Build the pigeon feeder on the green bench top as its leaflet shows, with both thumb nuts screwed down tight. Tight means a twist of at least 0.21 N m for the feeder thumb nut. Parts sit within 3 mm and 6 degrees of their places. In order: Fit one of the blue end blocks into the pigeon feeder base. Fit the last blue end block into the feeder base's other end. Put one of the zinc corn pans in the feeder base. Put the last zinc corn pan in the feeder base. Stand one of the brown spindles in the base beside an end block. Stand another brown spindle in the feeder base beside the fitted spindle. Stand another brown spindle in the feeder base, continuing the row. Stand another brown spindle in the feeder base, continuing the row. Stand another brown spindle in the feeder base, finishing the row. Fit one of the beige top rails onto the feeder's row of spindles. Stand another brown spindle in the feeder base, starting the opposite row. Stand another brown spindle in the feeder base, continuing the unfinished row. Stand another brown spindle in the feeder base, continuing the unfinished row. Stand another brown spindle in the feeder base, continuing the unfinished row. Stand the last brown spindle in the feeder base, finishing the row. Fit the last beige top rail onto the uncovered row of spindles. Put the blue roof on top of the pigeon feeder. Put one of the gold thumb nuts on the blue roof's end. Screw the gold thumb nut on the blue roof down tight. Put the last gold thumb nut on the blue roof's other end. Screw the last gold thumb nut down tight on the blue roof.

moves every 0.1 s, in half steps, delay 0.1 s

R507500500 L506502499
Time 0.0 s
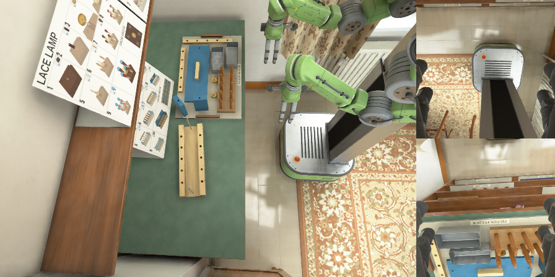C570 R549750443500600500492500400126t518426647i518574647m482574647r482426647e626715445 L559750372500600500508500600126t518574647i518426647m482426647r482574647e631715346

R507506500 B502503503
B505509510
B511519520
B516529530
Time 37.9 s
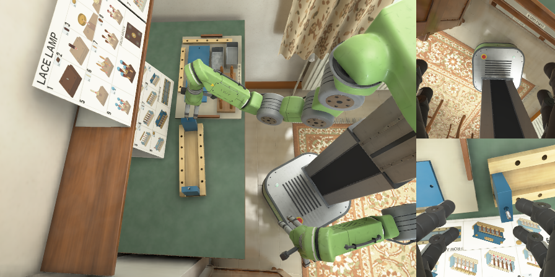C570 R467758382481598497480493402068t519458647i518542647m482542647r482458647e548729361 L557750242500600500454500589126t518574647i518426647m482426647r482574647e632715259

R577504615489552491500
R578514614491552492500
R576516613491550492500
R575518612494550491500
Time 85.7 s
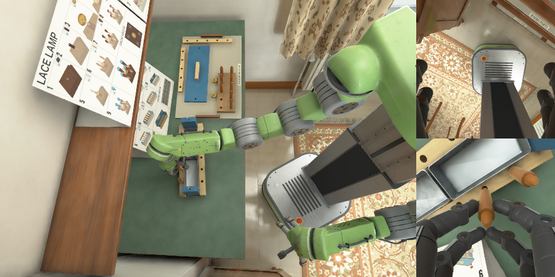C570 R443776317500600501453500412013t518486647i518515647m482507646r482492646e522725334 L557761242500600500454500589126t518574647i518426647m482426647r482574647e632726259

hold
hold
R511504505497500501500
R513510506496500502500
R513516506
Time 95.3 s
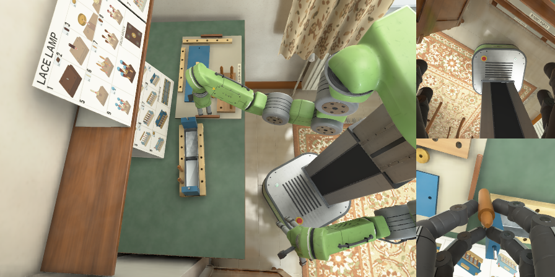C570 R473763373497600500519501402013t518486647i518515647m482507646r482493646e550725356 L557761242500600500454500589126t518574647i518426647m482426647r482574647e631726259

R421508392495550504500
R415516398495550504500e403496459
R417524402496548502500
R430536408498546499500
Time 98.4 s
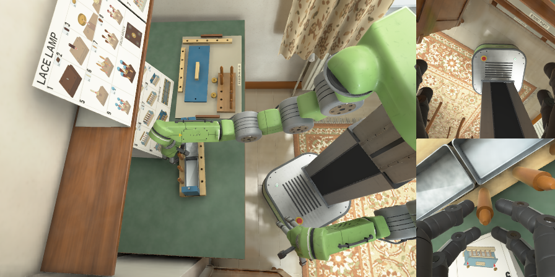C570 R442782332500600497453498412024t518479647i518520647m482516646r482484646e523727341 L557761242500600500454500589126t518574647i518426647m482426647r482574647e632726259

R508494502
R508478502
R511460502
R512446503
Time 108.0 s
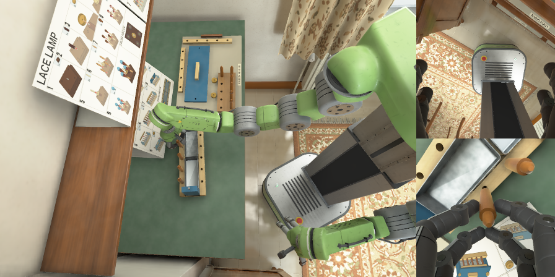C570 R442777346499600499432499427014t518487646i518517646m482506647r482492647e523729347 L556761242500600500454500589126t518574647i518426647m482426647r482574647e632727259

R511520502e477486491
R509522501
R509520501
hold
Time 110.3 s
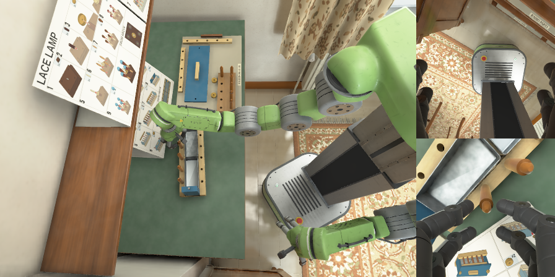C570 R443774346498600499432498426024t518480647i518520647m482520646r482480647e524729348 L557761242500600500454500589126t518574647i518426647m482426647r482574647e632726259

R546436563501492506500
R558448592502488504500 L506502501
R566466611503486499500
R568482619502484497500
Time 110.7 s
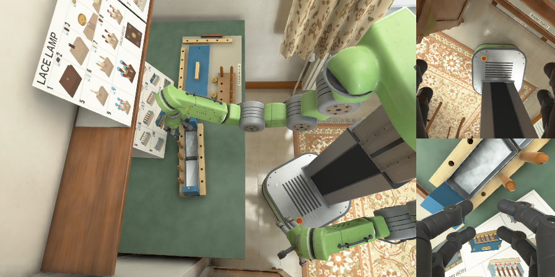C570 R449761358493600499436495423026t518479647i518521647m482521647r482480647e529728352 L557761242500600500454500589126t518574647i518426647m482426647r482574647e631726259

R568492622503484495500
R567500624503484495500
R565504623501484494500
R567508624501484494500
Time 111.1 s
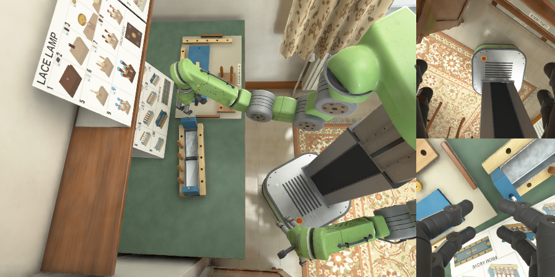C570 R463759385495600500447497416026t518479647i518521647m482521647r482480647e539725364 L556761242500600500454500589126t518574647i518426647m482426647r482574647e631726259

R567510621503484495500
R567512621503484495500
R565514620503484495500
R565518620502484497500
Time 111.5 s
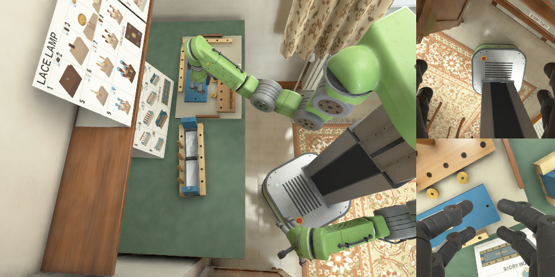C570 R474761407498600500455499411026t518479647i518521647m482521647r482480647e542724372 L556761242500600500454500589126t518574647i518426647m482426647r482574647e631726259

R562526616501484498500
R559534609501486498500
R549538589501488498500
R535534561502492501500
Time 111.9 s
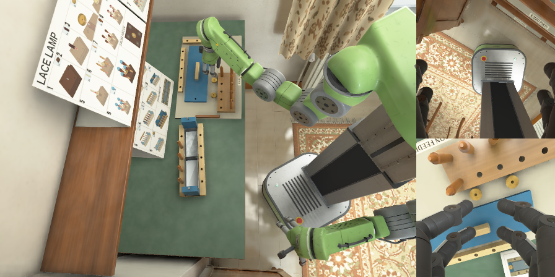C570 R488767433500600500467500406026t518479647i518521647m482521647r482479647e546725385 L556761242500600500454500589126t518574647i518426647m482426647r482574647e631726259

R521524534
R512510512502498501500
hold
hold
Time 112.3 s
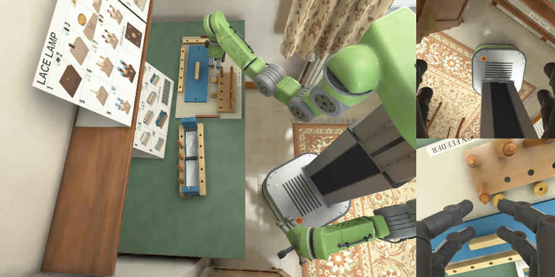C570 R491771440500600500469500405026t518479647i518521647m482521647r482479647e547726387 L556761242500600500454500589126t518574647i518426647m482426647r482574647e631726258

hold
hold
hold
R506502499
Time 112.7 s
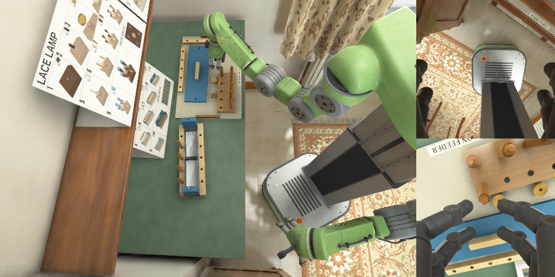C570 R491771440500600500470500405026t518479647i518521647m482521647r482479647e547726387 L556761242500600500454500589126t518574647i518426647m482426647r482574647e631726258

hold
hold
hold
R503518499
R501536503
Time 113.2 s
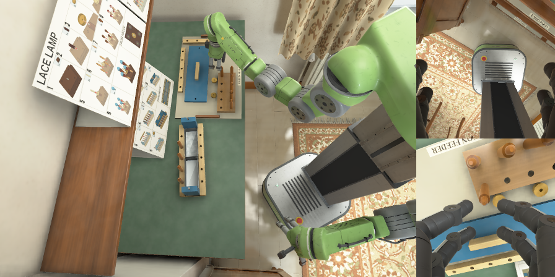C570 R491771440500600500470500405026t518479647i518521647m482521647r482479647e547726387 L556761242500600500454500589126t518574647i518426647m482426647r482574647e631726258

R501552503
R502554501
R504546498
R504532498
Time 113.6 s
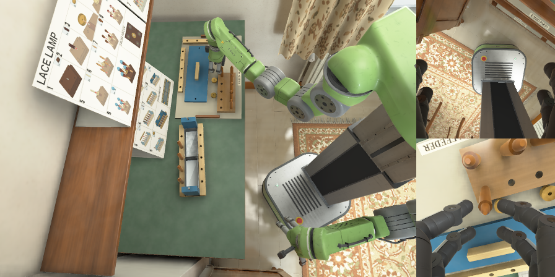C570 R490782440500600500470500405026t518479647i518521647m482521647r482479647e547731387 L556761242500600500454500589126t518574647i518426647m482426647r482574647e631726258

R504516498
R504506498
hold
Rt500503500i500497500m500497500r500504500
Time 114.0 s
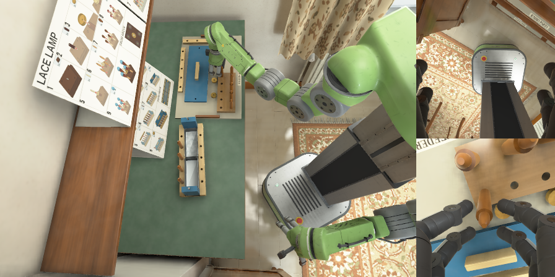C570 R490785440500600500470500405026t518479647i518521647m482521647r482479647e547732386 L556761242500600500454500589126t518574647i518426647m482426647r482574647e631726259

Rt500505500i500495500m500495500r500506500
Rt500505500i500495500r500506500
Rt500505500i500495500m500495500r500506499
Rt500505500i500495500m500495500r500506499
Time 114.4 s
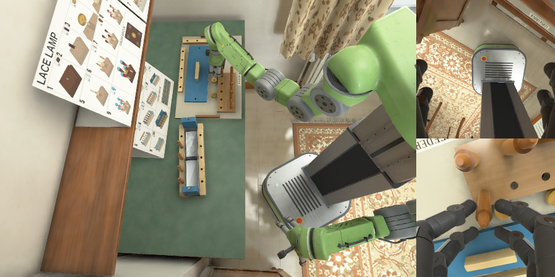C570 R490785440500600500470500405018t518483647i518517647m482517647r482484647e547732386 L556761242500600500454500589126t518574647i518426647m482426647r482574647e631726258

Rt500505500i500495500m500495500r500506500
Rt500500499i500500499m500495500r500505500
Rt500499499i500500499m500495500r500505500
Rm500495500r500505500
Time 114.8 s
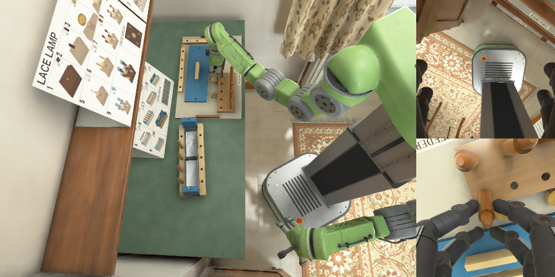C570 R490785440500600500470500405013t518486647i518515647m482512647r482491647e547732386 L556761242500600500454500589126t518574647i518426647m482426647r482574647e631726258

Rm500495500r500504500
Rm500499500r500501500
Rt500501500i500498500m500498499r500502499
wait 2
R504490500t500502500
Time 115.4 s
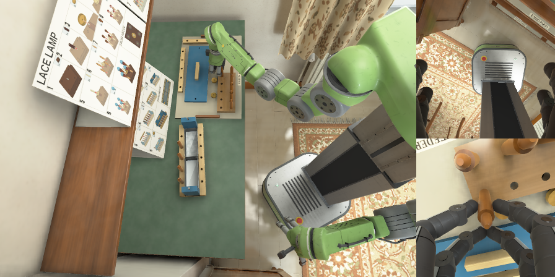C570 R490785440500600500470500405014t518485647i518515647m482508647r482494647e547732386 L556761242500600500454500589126t518574647i518426647m482426647r482574647e631726258

R504482500
R506476499i500498499
R506476499
R502468497
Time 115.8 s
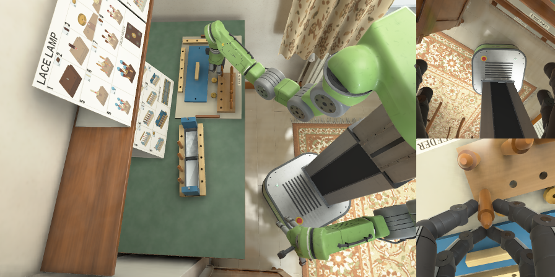C570 R490782440500600500470500405013t518486647i518515647m482508647r482494647e547731386 L556761242500600500454500589126t518574647i518426647m482426647r482574647e631726258

R496456491499496502500
R487442468496484502500
R471432444498470503500
R455434421497458505500
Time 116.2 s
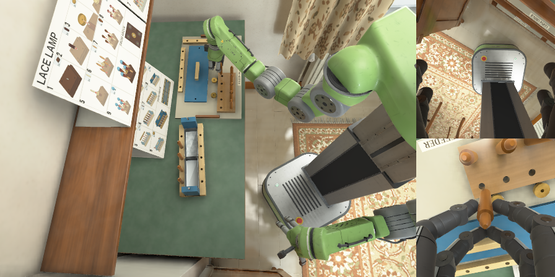C570 R489774438499600500474499403013t518485647i518515647m482508647r482494647e547728386 L556761242500600500454500589126t518574647i518426647m482426647r482574647e631726258

R444444404498450508500
R437456396496444510500
R436466395498442511500
R434472394498442511500
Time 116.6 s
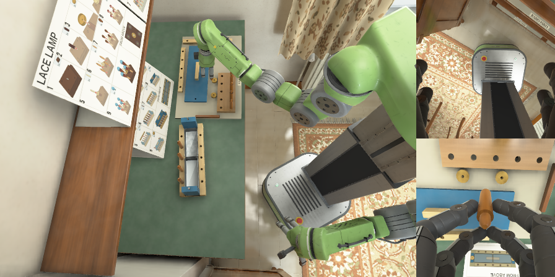C570 R477762420494600498507498400013t518485647i518515647m482508647r482494647e543723379 L556761242500600500454500589126t518574647i518426647m482426647r482574647e631726258

R431476394501440510500
R429480395504440512500
R429484395506440513500
R429492395507438511500
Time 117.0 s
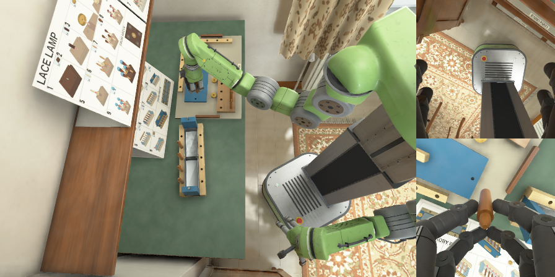C570 R461757398489599495547501412013t518485647i518515647m482508647r482494647e538721371 L556761242500600500454500589126t518574647i518426647m482426647r482574647e631726259

R430496393511436509500
R438506391512434507500
R449518389512432503500
R473536392511432497500
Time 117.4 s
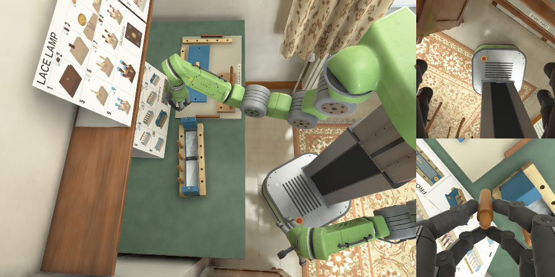C570 R444757374485599496584511447013t518485647i518515647m482508647r482494647e528719359 L556761242500600500454500589126t518574647i518426647m482426647r482574647e631726259

R495552401511434493500
R517568423510442487500
R527570449508450484500
R527558472504464486500
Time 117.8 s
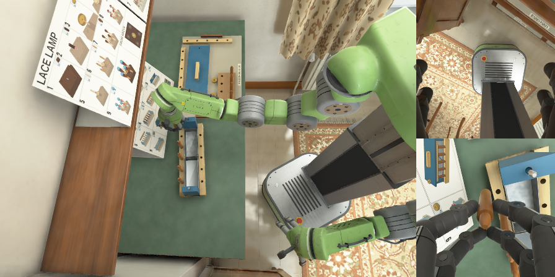C570 R443768355494600499599506489013t518485647i518515647m482508647r482494647e527721351 L556761242500600500454500589126t518574647i518426647m482426647r482574647e631726259

R519540484501478491500
R513520494500490496500
hold
hold
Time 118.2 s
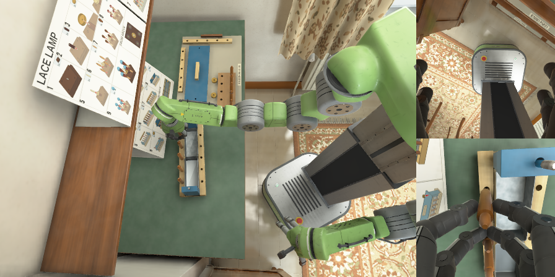C570 R445775352500600500600500503013t518485647i518515647m482508647r482494647e526722350 L556761242500600500454500589126t518574647i518426647m482426647r482574647e631726259

hold
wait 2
R506498501
hold
hold
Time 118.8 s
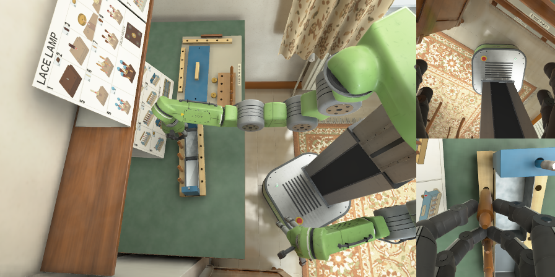C570 R445775352500600500600500503013t518485647i518515647m482508647r482494647e526721350 L556761242500600500454500589126t518574647i518426647m482426647r482574647e631726259

hold
R510506499
R512514500
R512518500
R509514501
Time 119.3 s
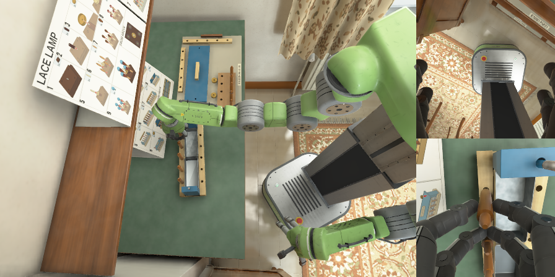C570 R445777352500600500600500503013t518485647i518515647m482508647r482494647e526722350 L556761242500600500454500589126t518574647i518426647m482426647r482574647e631726259

R507514500
R507518500
R507520500
R507518500
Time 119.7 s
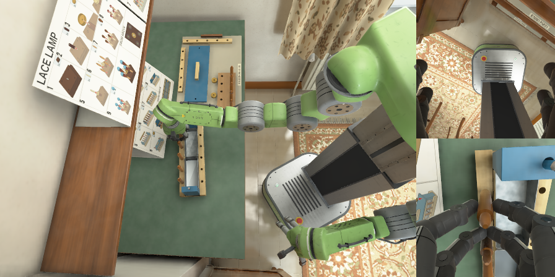C570 R445781352500600500600500503013t518485647i518515647m482508647r482494647e527724350 L556761242500600500454500589126t518574647i518426647m482426647r482574647e631726259

R509512501501500503500
hold
hold
hold
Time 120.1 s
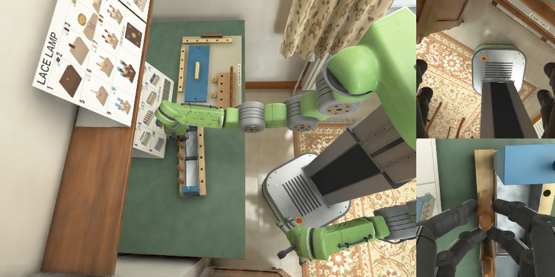C570 R445783352499600500600501503013t518485647i518515646m482508647r482494647e527725350 L556761242500600500454500589126t518574647i518426647m482426647r482574647e631726259

Rt500501500i500499500m500499500r500501500
Rt500501500i500499500m500499500r500501500
Rt500499500i500501500m500501500r500499500
Rt500498500i500502500m500502500r500498500
Rt500497500i500503500m500503500r500497500
Rt500497500i500503500m500504500r500496500
Rt500494500i500506500m500510500r500487500
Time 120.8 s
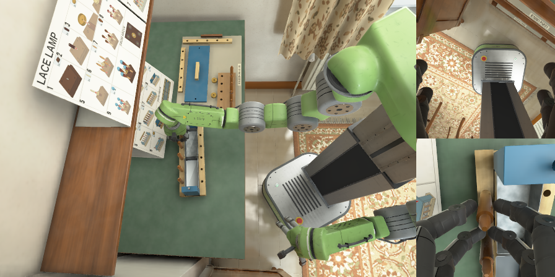C570 R445783352499600500600501503018t518483647i518517647m482510647r482492647e527725350 L556761242500600500454500589126t518574647i518426647m482426647r482574647e631726259

Rt500497500i500504500
Ri500501500
hold
R507488500
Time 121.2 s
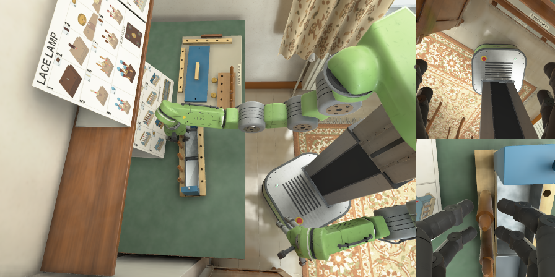C570 R445783352499600500600501503026t518479647i518521647m482519647r482480647e527725350 L556761242500600500454500589126t518574647i518426647m482426647r482574647e631726259

R507468500
R508450502t500501499
R511440502r500500499
R519430514500504500500
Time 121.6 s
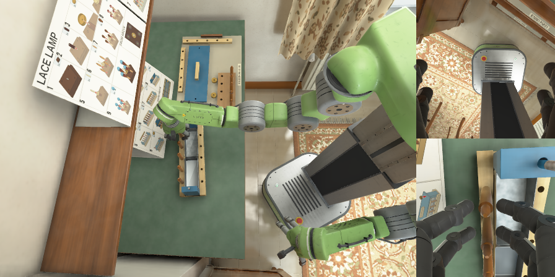C570 R445776352499600500600501503024t518480647i518520647m482520647r482479647e527723350 L556761242500600500454500589126t518574647i518426647m482426647r482574647e631726259

R528420534502512501500
R540428560502522501500
R551450585500530500500
R562486606499534497500e507490535
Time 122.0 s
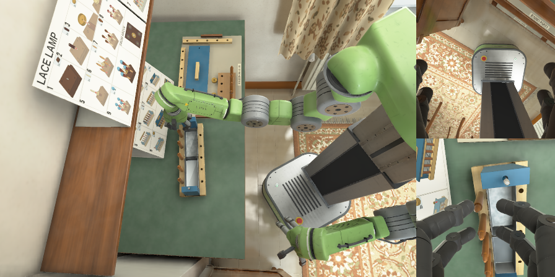C570 R450761360497600501600503493024t518480646i518520647m482520647r482480646e530718352 L556761242500600500454500589126t518574647i518426647m482426647r482574647e631726259

R565518615499536497500e509506539
R566544614499536497500e510522537
R564558605499532497500
R555554586499526497500
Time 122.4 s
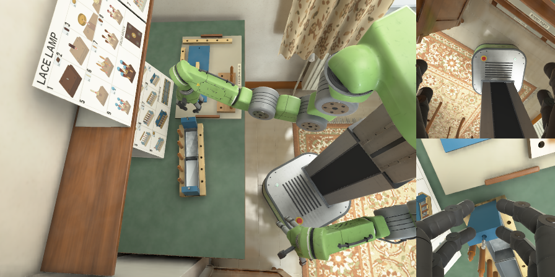C570 R462765383498600500595502469024t518480646i518520647m482520647r482480646e538720361 L557761242500600500454500589126t518574647i518426647m482426647r482574647e631726259

R542542561501518498500
R527526533501512498500
R515512514
hold
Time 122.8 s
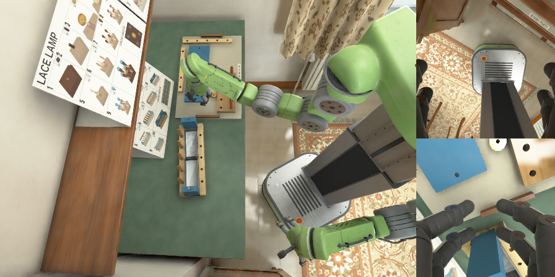C570 R469773394499600500590500457024t518480646i518520647m482520647r482480646e543726365 L556761242500600500454500589126t518574647i518426647m482426647r482574647e631726259

hold
hold
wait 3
R508500498
hold
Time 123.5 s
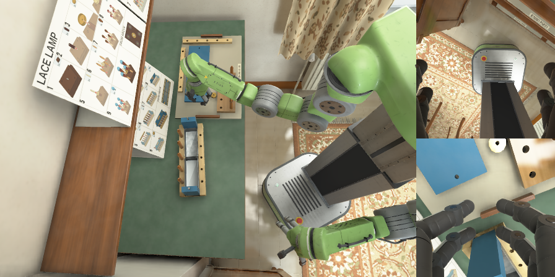C570 R469773394500600500590500457024t518480646i518520647m482520647r482480646e543726365 L556761242500600500454500589126t518574647i518426647m482426647r482574647e631726259

hold
hold
B500497500
B499489500
R504500500 B498477500
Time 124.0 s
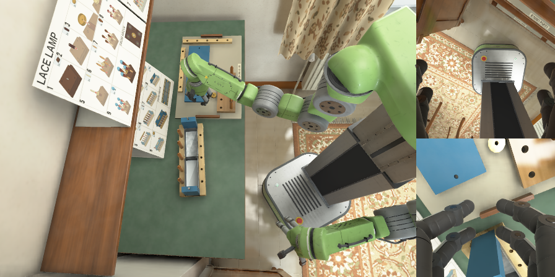C570 R469773394500600500590500457024t518480646i518520647m482520647r482480646e543726365 L556761242500600500454500589126t518574647i518426647m482426647r482574647e631726259

B496466500
B496456499
B495449499
B495444499
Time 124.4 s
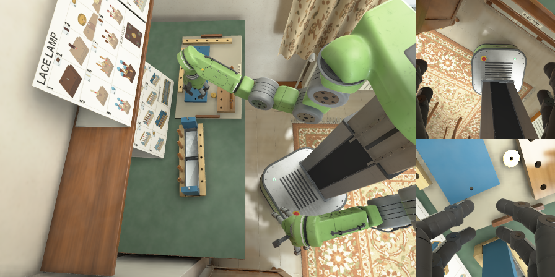C570 R464772408499600501590501457024t518480646i518520647m482520647r482480646e536726382 L551761256500600500454500589126t518574647i518426647m482426647r482574647e624726275

B494443499
B495446499
B495452500
B496460500
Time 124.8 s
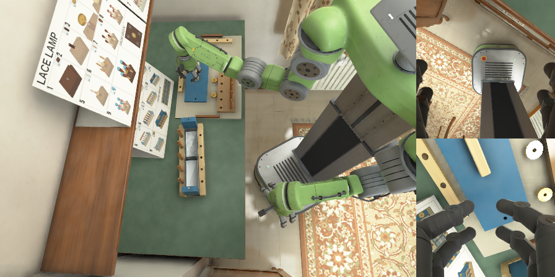C570 R456773428500600500590500457024t518480646i518520647m482520647r482480646e530726399 L543761276500600500454500589126t518574647i518426647m482426647r482574647e618726291

B497470500
B498483499
hold
hold
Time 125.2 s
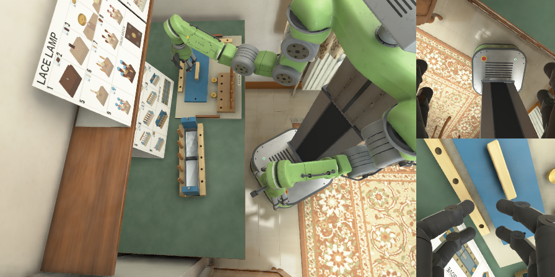C570 R451774442500600499590500457024t518480646i518520647m482520647r482480646e524726410 L538760290500600499454501589126t518574647i518426647m482426647r482574647e612727304

L506508483502500501500
L506504494
hold
hold
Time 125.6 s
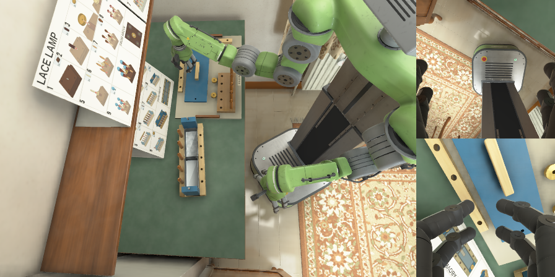C570 R452772439500600501590501457024t518480646i518520647m482520647r482480646e525726410 L538761286500600500454500589126t518574647i518426647m482426647r482574647e612727303

hold
hold
hold
hold
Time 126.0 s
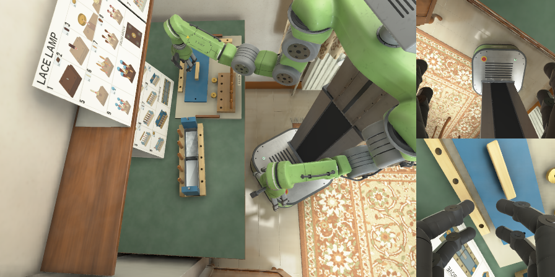C570 R451773441500600500590500457024t518480646i518520647m482520647r482480646e525726410 L538761288500600500454500589126t518574647i518426647m482426647r482574647e612727304

R501508503500492500500t500498500i500502500m500502499r500499500 L507502497
R495522516499484502500
R486540531501474503500i500501500
R478552540501464503500m500501500
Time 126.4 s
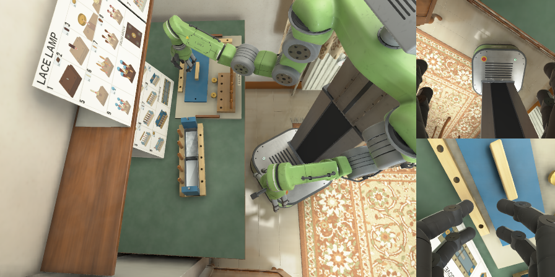C570 R450776442499600500593500464027t518479646i518521647m482521646r482479646e523726412 L538761287500600500454500589126t518574647i518426647m482426647r482574647e612727303

R472556542502460501500
R474552538502462501500
R482538529502470501500
R491524518502478501500
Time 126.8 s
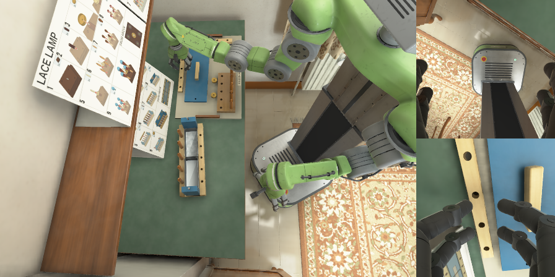C570 R444786450500600500599500487027t518478646i518521647m482522646r482479646e517726416 L538761288500600500454500589126t518574647i518426647m482426647r482574647e612727303

R500510507
hold
R507500500
hold
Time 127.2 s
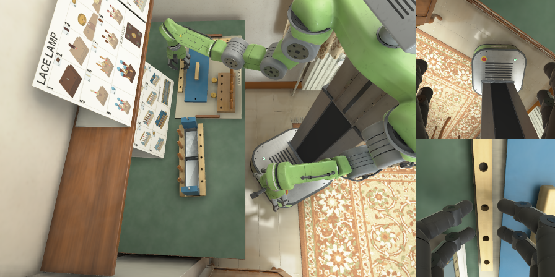C570 R442789452500600500600500496027t518478646i518521647m482522646r482479646e515725417 L538761287500600500454500589126t518574647i518426647m482426647r482574647e612727303

hold
hold
hold
R507498497
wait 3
R506512499
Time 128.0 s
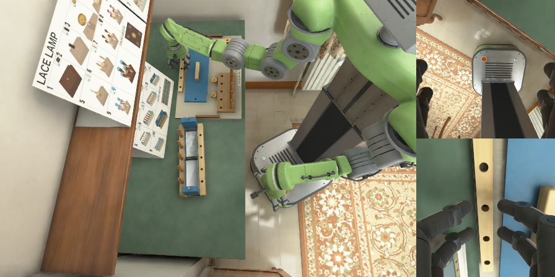C570 R442789452500600500600500496027t518478646i518521647m482522646r482479646e515725417 L538761288500600500454500589126t518574647i518426647m482426647r482574647e612727303

R504526498500498500500
R506532499
R504530500
R500520500
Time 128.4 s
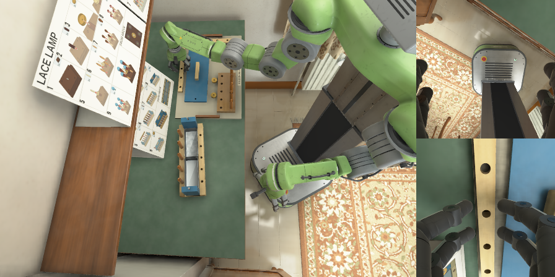C570 R442795453500600500600500497027t518478646i518521647m482522646r482479646e514726418 L538761288500600500454500589126t518574647i518426647m482426647r482574647e612727303

R498512499
R497504498
R498508496
R498506496
